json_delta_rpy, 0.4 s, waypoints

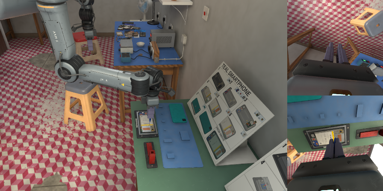R 235 -531 87, 0 0 -100, -74 -67 0, 7. L 456 69 191, -1 0 -100, 62 79 -1, 15. Base. Camera -405 -906 721, 68 44 -58, 56 -83 3

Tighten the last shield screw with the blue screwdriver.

{"right": {"position": {"x": -2.8, "y": 2.2, "z": -5.0}, "rotation": {"roll": 0.1, "pitch": 0.2, "yaw": -46.9}, "grip": 0.00}, "left": {"position": {"x": -0.4, "y": 1.0, "z": 0.2}}}
